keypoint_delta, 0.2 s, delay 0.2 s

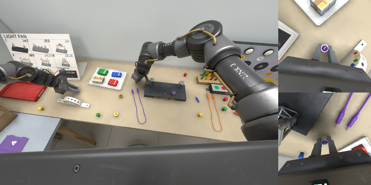R -8 618 493, -18 96 20, -74 0 -67, 21. L -422 616 417, 47 86 20, 39 0 -92, 21. Base. Camera 640, 0 84 54, 100 0 0

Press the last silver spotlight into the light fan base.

R500479500484500486515500514 L502480500491501520508501481
